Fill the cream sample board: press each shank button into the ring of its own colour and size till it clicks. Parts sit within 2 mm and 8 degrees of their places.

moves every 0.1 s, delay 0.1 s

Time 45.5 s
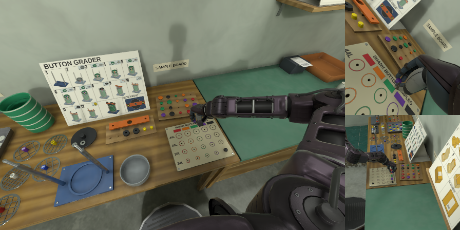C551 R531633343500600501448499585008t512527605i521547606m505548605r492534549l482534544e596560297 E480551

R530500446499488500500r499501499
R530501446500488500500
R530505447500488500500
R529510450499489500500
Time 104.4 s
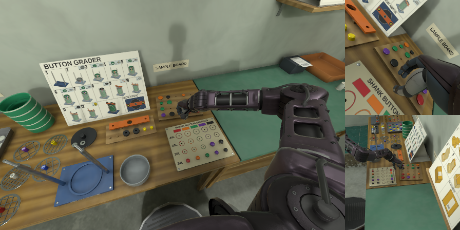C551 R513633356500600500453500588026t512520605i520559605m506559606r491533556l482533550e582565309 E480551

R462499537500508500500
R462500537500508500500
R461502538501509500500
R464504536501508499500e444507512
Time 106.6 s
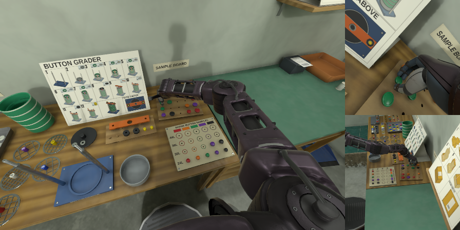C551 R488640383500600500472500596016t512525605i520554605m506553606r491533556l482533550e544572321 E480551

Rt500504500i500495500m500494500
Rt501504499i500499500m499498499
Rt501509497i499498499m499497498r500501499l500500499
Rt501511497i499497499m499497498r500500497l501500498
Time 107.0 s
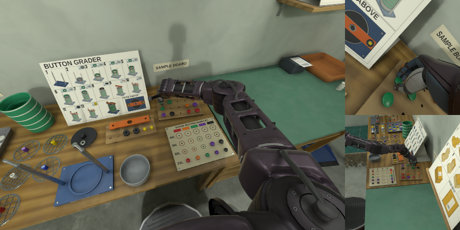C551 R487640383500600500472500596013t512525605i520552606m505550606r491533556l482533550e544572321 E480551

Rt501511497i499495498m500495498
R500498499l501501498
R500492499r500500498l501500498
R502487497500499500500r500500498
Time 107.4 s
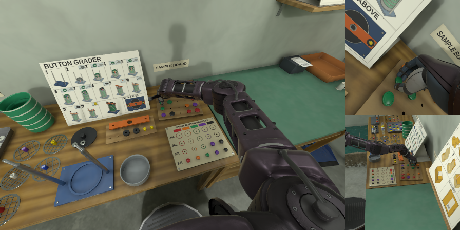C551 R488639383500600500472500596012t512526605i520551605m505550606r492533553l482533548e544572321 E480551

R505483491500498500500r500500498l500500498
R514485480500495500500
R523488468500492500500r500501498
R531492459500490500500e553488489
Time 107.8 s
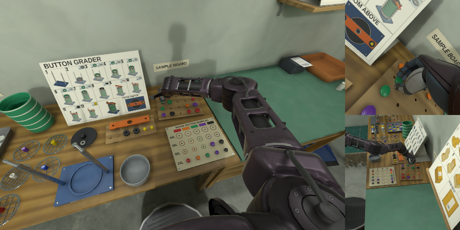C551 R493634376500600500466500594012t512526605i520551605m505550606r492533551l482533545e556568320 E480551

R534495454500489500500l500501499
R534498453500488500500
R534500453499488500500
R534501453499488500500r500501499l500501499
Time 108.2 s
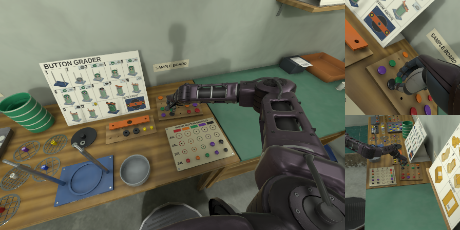C551 R504632362500600501454499589012t512526605i520551605m505550606r492534550l482534545e571566316 E480551

R534501454499488500500
R534501453499488500500
R534500454499489500500
R534500454500489500500
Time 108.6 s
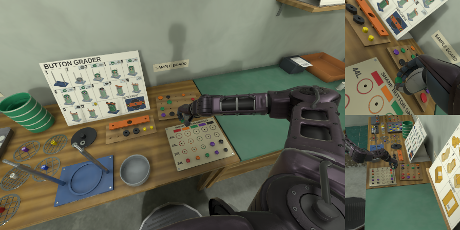C551 R519633342500600501439499579012t512526605i520551605m505550606r492535549l482535544e592563301 E480551

R533500454500488500500
R533503454499488500500
R533507455499489500500
R528510461499490499500
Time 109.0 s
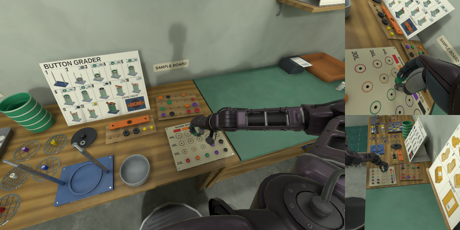C551 R532634324500600501428499569012t512526605i520551605m505550606r492535549l482535544e605559286 E480551

R519511473500493499500
R509509486
R503505496499499500500
hold
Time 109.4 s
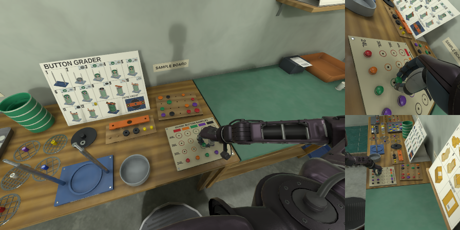C551 R537637317500600501424500565012t512526605i520551605m505550606r492535549l482535544e608558280 E480551

R499500500
hold
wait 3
R499500501
R498501501
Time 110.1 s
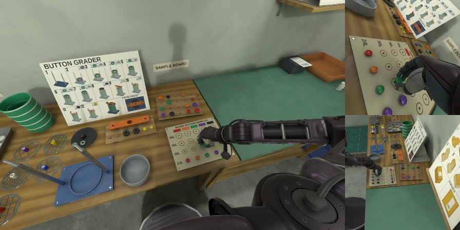C551 R537637317500600500423500564012t512526605i520551605m505550606r492535549l482535544e608558280 E480551

hold
R499500500
hold
hold
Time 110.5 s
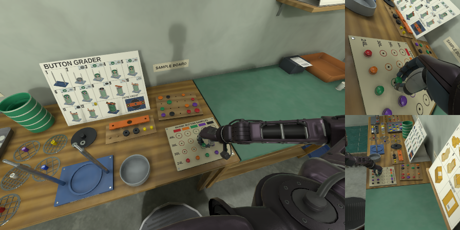C551 R537637317500600500423500564012t512526605i520551605m505550606r492535549l482535544e608558280 E480551

R499501500
R499503500
R499504500
R499505500
R499505500
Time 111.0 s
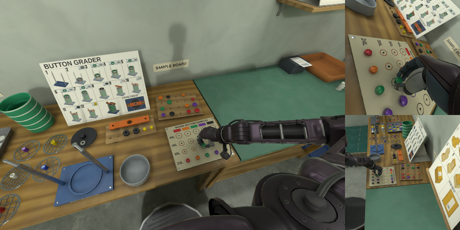C551 R537638317500600500423500564012t512526605i520551605m505550606r492535549l482535544e607558281 E480551

R499505499
R499504499
hold
hold
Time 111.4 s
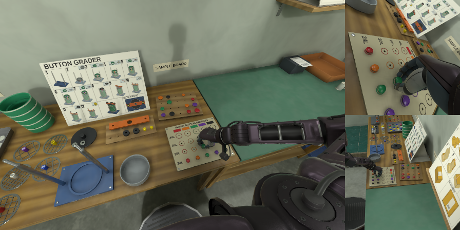C551 R537640317500600500423500564012t512526605i520551605m505550606r492535549l482535544e607559282 E480551

hold
Rt500505499i500498499m500498499
Rt501500500i500499500m500499500
R499499500t500498500i500502500m500502500
Rt500496500i500504500m500504500
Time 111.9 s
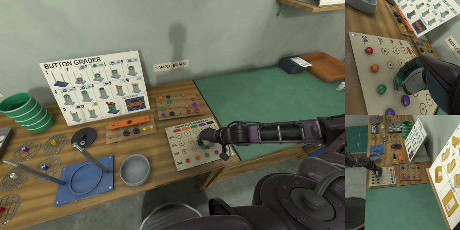C551 R537640317500600500423500564013t512525605i520552605m505551606r492535549l482535544e607559282 E480551

Rt500493500i500508500m500510500r500500502l500500501
Rt500495499m500509499r500499504l500499503
Ri500504500m500505499r500500503
Rt501500500m500501500r500500503l501498504
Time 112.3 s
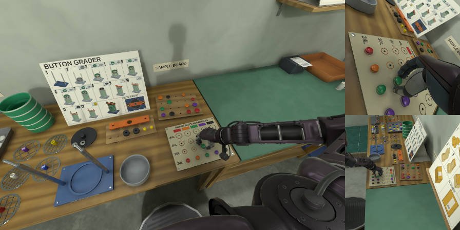C551 R537640317500600500424500564028t512519604i520559605m505560605r492534552l482534546e607559282 E480551

Rr500500502
hold
R499497500r500500502l500500502
R499493500
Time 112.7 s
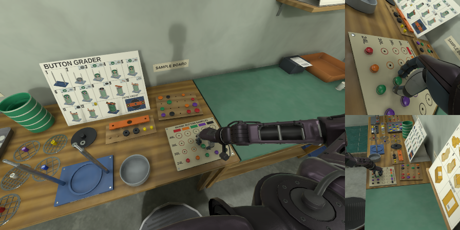C551 R537640317500600500423500564027t513519605i520559605m505560606r492534554l482533549e607559282 E480551

R496490503r500500501
R490492508r500499501
R487497511
R490503508
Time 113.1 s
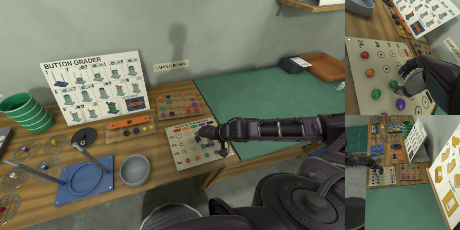C551 R535637320500600500423500564027t513519605i520559605m505560606r492534555l482533550e607559282 E480551

R495508505
R499514503e495502509
R501515502
R502515502
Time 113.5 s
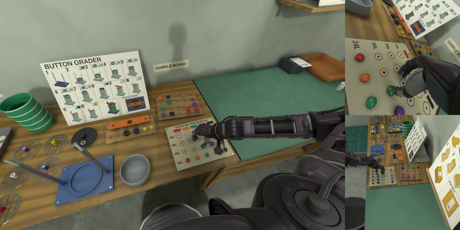C551 R533639322500600500423500564030t512517605i520559605m505560606r492534556l482533550e604560288 E480551

R502508502t500504500
R501496501
R500490500
R499489499
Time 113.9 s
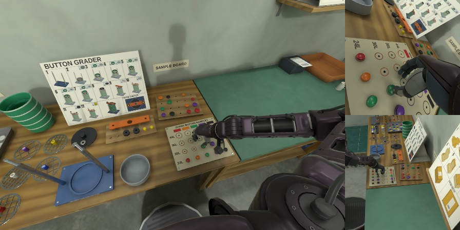C551 R533637321501600499424501564026t512520605i520559605m505560606r492534556l482533550e605559285 E480551

Rt500499500
Rt500499500
hold
R499500502
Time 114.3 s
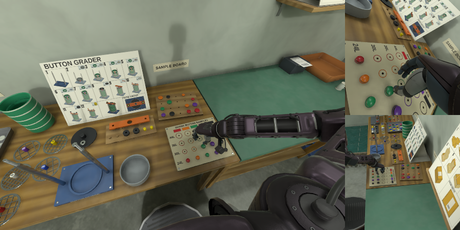C551 R533635321500600500424500564027t512520605i520559605m505560606r492534556l482533550e605559285 E480551

R497498510500503500500
R495495522500507500500
R493494536500512500500
R491494545501515500500
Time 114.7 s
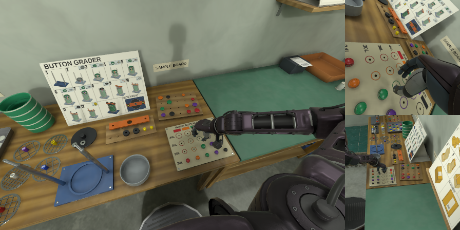C551 R532634329500600499429500571027t512520605i520559605m505560606r492534556l482533550e603559289 E480551

R489496550501517500500
R489498552500518500500
R489499552500518500500
R490500551501517500500e473504527
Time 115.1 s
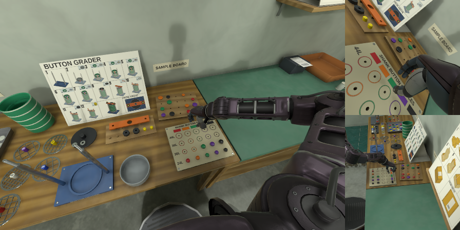C551 R529633346500600499445500583027t512520605i520559605m505560606r492534556l482533550e597561296 E480551

R490500551501517499500
R490499552501517499500
R490499552501518500500
R490499551501518500500
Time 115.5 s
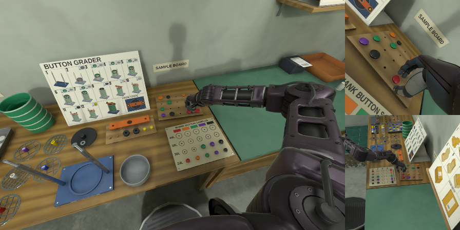C551 R525633369500600500468500595027t512520605i520559605m505560606r492534556l482533550e582564309 E480551

R490500550501517500500e460505523
R490500551501517499500
R490501552501517499500
R490503549501517499500
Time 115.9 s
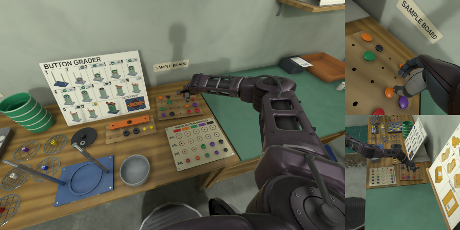C551 R521634389500600500491500600027t512520605i520559605m505560606r492534556l482533550e565566318 E480551

R493507536501513500500
R496508522501508500500
R499506509
hold
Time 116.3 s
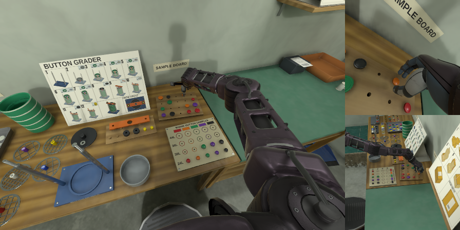C551 R519636400500600500504500600027t512520605i520559605m505560606r492534556l482533550e551570321 E480551

hold
hold
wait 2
R500498499
hold
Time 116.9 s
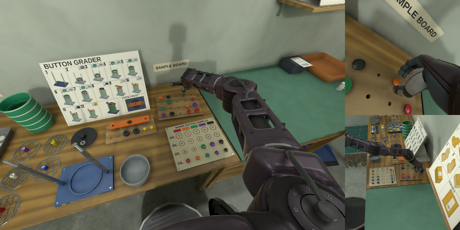C551 R519637400500600500504500600027t512520605i520559605m505560606r492534556l482533550e551570321 E480551

hold
hold
R500507498t500505500i500495500m500494500
R500513498
R500512498t500505500m500494500
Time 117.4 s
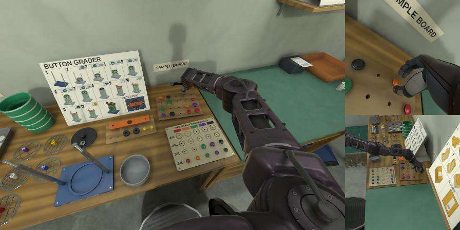C551 R519638400500600500504500600023t512522605i520557605m505557606r492534556l482533550e550572320 E480551

Rt500504500i500495500m500494500
Rt500505500i500495500m500494500
Rt500505500i500495500m500494500
Rt500502499i499498500m500498499
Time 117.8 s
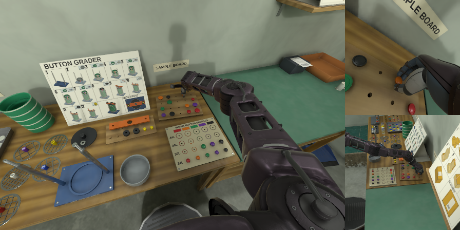C551 R520640400500600500504500600014t513525605i520552605m505551606r492534556l482533550e549572321 E480551

Rt500507498i499498499m500497498r500500499l500500499
Rt501510497i499497499m500496498r500500497l500500498
R499498499l501500498
R500492499l501500498
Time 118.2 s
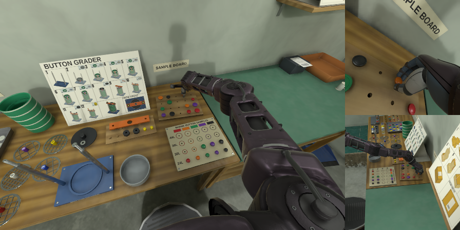C551 R520640400500600500504500600013t512525605i520551605m506550605r492534555l482533549e549572320 E480551

R500486496500499500500i499496499r500500498l501500498
R501483489500496500500t500506499i499497499r500500498l500500498
R502485475500491500500r500500498e535483496
R504488458500485500500r500501498l500501499
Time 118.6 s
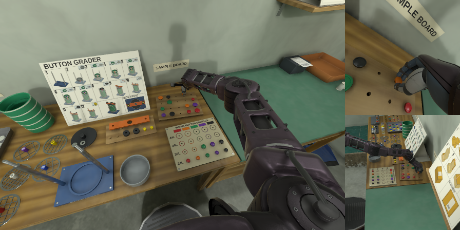C551 R520635397500600500500500600013t513525605i520552606m506551606r492533551l482533547e557568320 E480551

R505492445500481500500t501508498l500501499
R505496439500479500500i500497499m499496498
R504498439499479500500t501510497i500496499r499501499l500501499
R504500440499479500500t501509497l500501499
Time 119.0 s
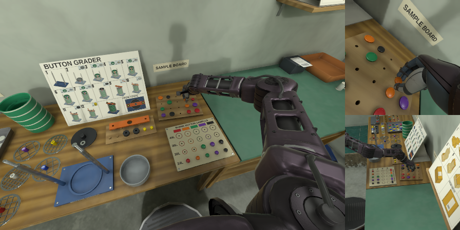C551 R521633380500600501479499598013t513525605i520552605m506550606r492534550l482534546e573564314 E480551

R504500440499479500500r500501499
R505500440499479500500r500501499l500500499e533492476
R505500440499479500500
R504500440499479500500
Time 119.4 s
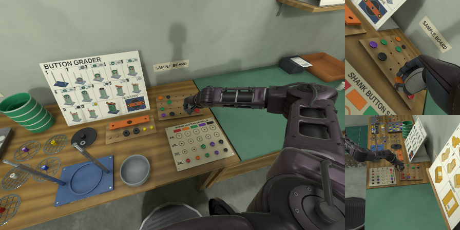C551 R523632355500600501450499587012t513526604i521552606m505550605r492536549l482535544e591561303 E480551

R504500440499479500500
R505501440499479500500
R505503441500479500500
R504507441500478500500
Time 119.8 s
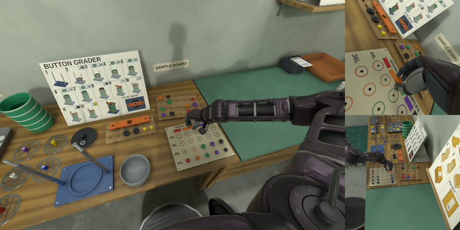C551 R525633332500600500428500570012t513526604i521552606m505550605r492536549l482535544e600560292 E480551

R503511450499481500500
R502512465499487500500
R501509482499493500500
hold
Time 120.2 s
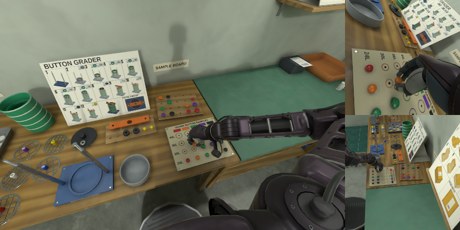C551 R527636316500600500415500553012t513526604i521552606m505550605r492536549l482535544e603560288 E480551

hold
Rt500508498i499495498
hold
hold
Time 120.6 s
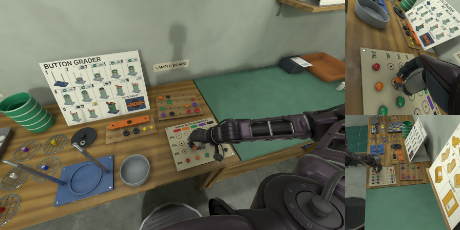C551 R527637314500600500414500551012t513526604i521552606m505550605r492536549l482535544e603560287 E480551

hold
R499501500
hold
hold
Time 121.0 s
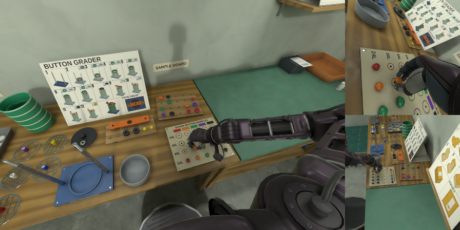C551 R527637314500600500414500551012t512526604i520551605m505550605r492536549l482535544e603561287 E480551

R498500500
hold
hold
R499501499
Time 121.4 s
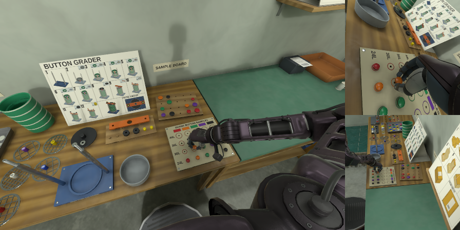C551 R527637314500600500414500551012t512526604i520551605m505550605r492536549l482535544e603561288 E480551

R499502499
R499504500
R499505500
R499506500
